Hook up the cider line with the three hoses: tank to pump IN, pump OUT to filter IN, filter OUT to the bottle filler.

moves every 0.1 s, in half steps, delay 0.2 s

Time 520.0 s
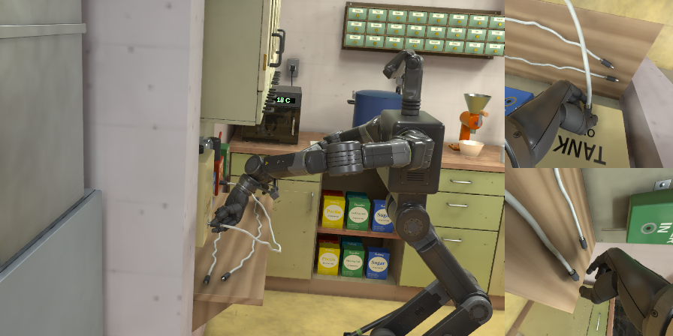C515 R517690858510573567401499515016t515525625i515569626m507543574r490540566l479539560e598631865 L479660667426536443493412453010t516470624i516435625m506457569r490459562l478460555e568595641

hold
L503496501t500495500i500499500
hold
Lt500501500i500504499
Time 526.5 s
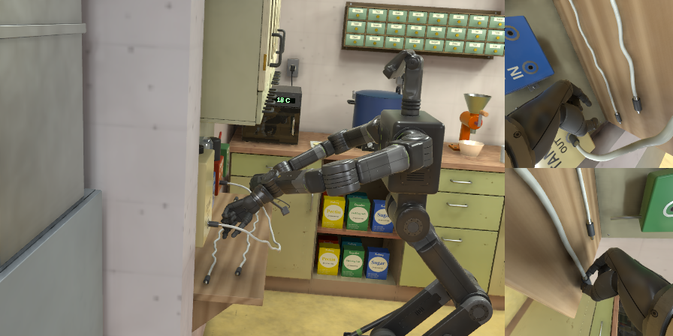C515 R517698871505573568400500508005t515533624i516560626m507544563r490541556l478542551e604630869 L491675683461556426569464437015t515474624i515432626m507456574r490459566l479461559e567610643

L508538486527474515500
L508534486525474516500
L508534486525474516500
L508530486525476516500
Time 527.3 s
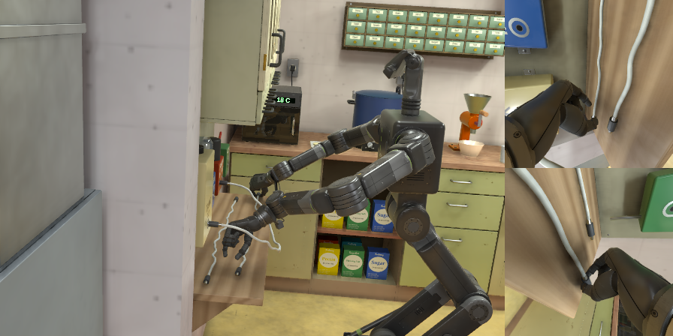C515 R517698871505573568400500508005t515533624i516560626m507545562r490543556l478542551e604630869 L493689678472573437590498457015t515474624i515432626m507456574r490459566l479461559e573622641

hold
hold
L503492501496504498500
L501486502491508496500
L499478505484516493500
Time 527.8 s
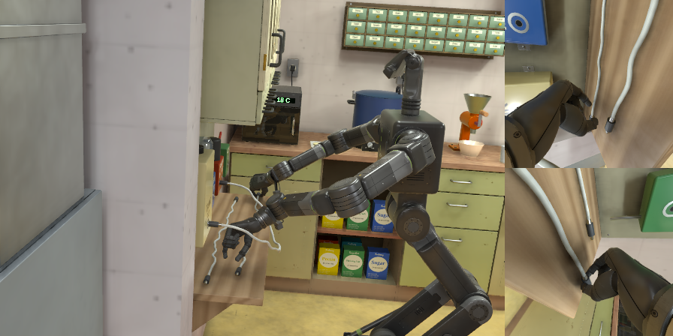C515 R517698871505573568400500508005t515533624i516560626m507545562r490543556l478542551e604630869 L493690678473573438591499459015t515474624i515432626m507456574r490459566l479461559e574623641

L498472508480522489500
L499464510476524486500
L501462509473526485500
L501460509473526485500e484462504
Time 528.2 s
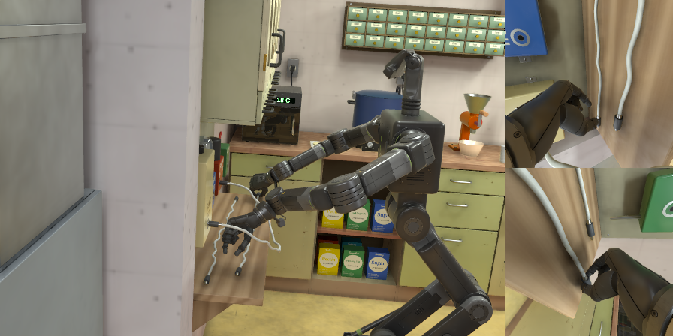C515 R517698871505573568400500508005t515533624i516560626m507545562r490543556l478542551e604630869 L493685680469568433585488449015t515474624i515432626m507456574r490459566l479461559e572620641

L500460507473528485500
L499458505475526484500
L500458504475526484500
L502458503475526484500
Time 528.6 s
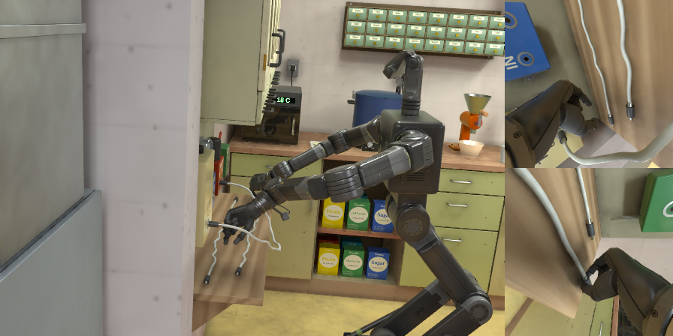C515 R517698871505573568400500508005t515533624i516560626m507545562r490543556l478542551e604630869 L492677681462558428572469438015t515474624i515432626m507456574r490459566l479461559e570613641

L504458502475528484500
L503460501474528483500
L501462497475528484500
L500464496475528484500
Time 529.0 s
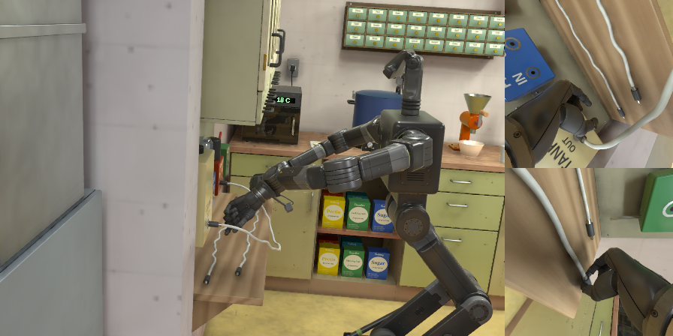C515 R517698871505573568400500508005t515533624i516560626m507545562r490543556l478542551e604630869 L492669682455550426556451433015t515474624i515432626m507456574r490459566l479461559e568607642

L502468492475528484500
L501470490475528484500
L501472486477528483500
L499476482477528483500e502472496
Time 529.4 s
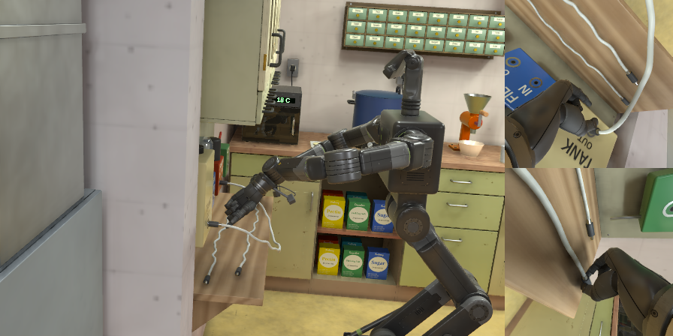C515 R517698871505573568400500508005t515533624i516560626m507545562r490543556l478542551e604630869 L491662681445542428536434434015t515474624i515432626m507456574r490459566l479461559e568601642

L499480478477528483500t501499500i500502500e504472495
L497486474478528485500t500497500i500505499r500500499e506476494
L496490470478528485500t500499501i500502500r500501500
L494496469479526487500t500497499i500504499r500500499
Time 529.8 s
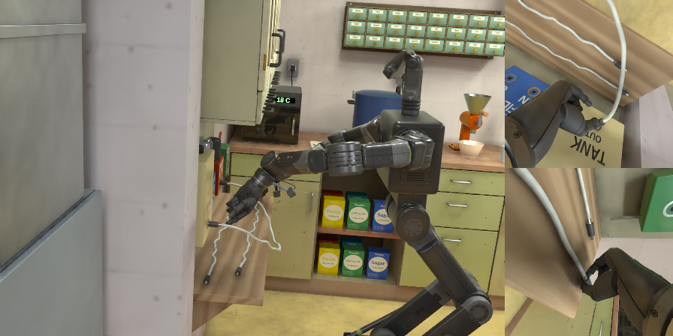C515 R517698871505573568400500508005t515533624i516560626m507545562r490543556l478542551e604630869 L490658678436537433515420441014t515474624i515433626m507456574r490459566l479461559e568595641

L489502469482522489500t500501500i500499500r501500500
L482506469489514493500t500501500r501500500
L480508473t500499501i500501501r500500501
L481508479t500496500i500503500r499500500
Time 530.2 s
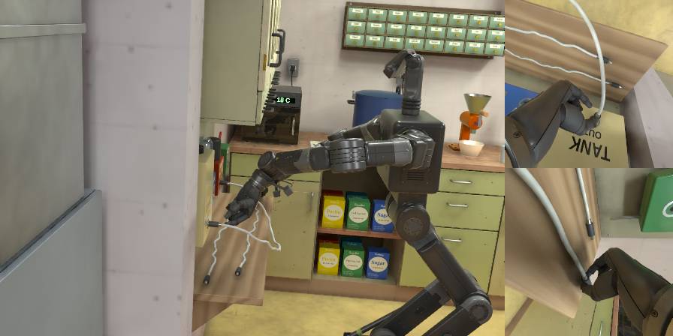C515 R517698871505573568400500508005t515533624i516560626m507545562r490543556l478542551e604630869 L488658672428535440498412452011t515472624i516435625m507456574r490460566l479461559e570593639

L485506486t500495500i500505500
L493502492t500495500i500505500
L498500497t500496500i500505500
Lt500496500i501505500
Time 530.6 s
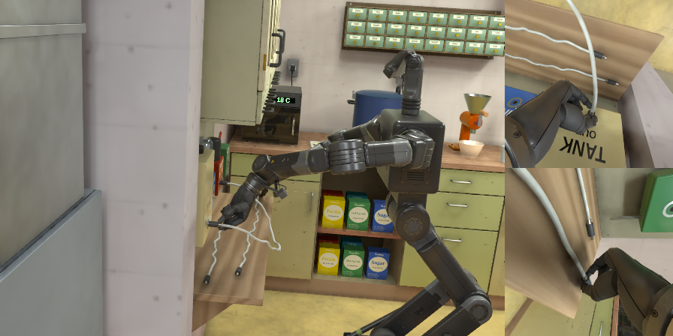C515 R517698871505573568400500508005t515533624i516560626m507545562r490543556l478542551e604630869 L484659668428535440497412453006t515468624i516438625m507456574r490460566l479461559e570594639

Lt500495500i500501500
Lt500497499i501504499
Lt501491497i502511496m500500498r500500498l500500499
Lt501485494i503517493m500500497r500500497l500500497
Lt501485495i502517494m500500497r500500497l501500497
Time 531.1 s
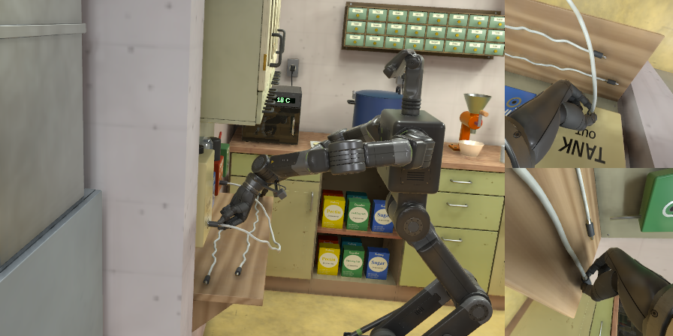C515 R517698871505573568400500508005t515533624i516560626m507545562r490543556l478542551e604630869 L484659668428535440497412453001t515465625i516442626m506456574r490460566l479461559e570594639

Lt500491497i501510497m500500497r500500497l501499497
Lm500500497r500500497
L502496499m500500497r500500497l500500498
Lm500500497r500500497l500500498
hold
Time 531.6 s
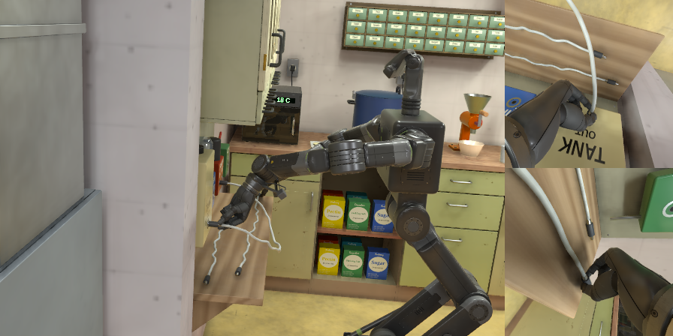C515 R517698871505573568400500508005t515533624i516560626m507545562r490543556l478542551e604630869 L484660668428535440497412453000t515464624i516443626m507456570r490460562l479460556e570594639

Lm500500497r500499497l500499498
hold
L495494496499502498500m500500497l500499498
L490490494499504494500
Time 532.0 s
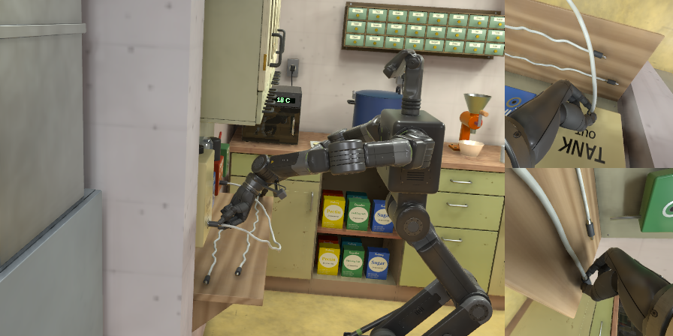C515 R517698871505573568400500508005t515533624i516560626m507545562r490543556l478542551e604630869 L484659668428535440497412453000t515464624i516443626m507456566r490460558l478460552e570594639

L483488494499504494500t501490497i502512496m500499498r500499499l500499499
L478488494500504496500t500488496i502514495
L475488493500504496500t501486495i503516494r500498499
L470486492t501484495i503518493
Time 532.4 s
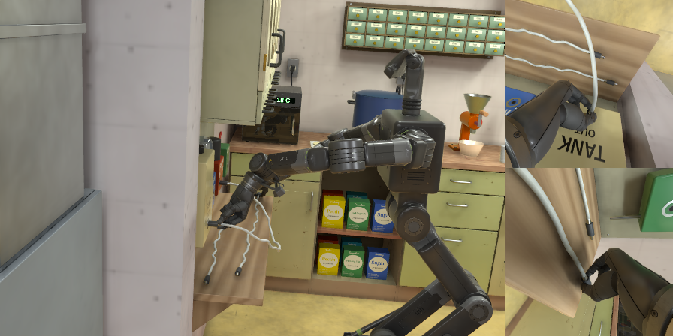C515 R517698871505573568400500508005t515533624i516560626m507545562r490543556l478542551e604630869 L483659668428537441493412453000t516463624i516442626m507455563r490459557l478459551e569593640

L467488491499504498500t501483494i503521492
L465488490t500483493i502524490
L465490490
hold
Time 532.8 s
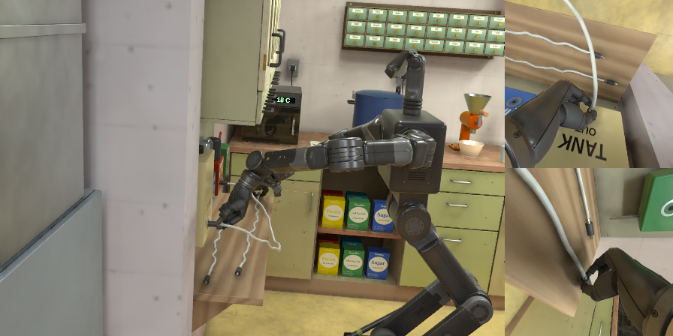C515 R517697871505573568400499508005t515533624i516560626m507545562r490543556l478542551e604630869 L482658668429541443487412453000t520459623i521439627m507455563r490457556l478458551e568593641

hold
hold
hold
L480494493500498512500
L494498497500496516500
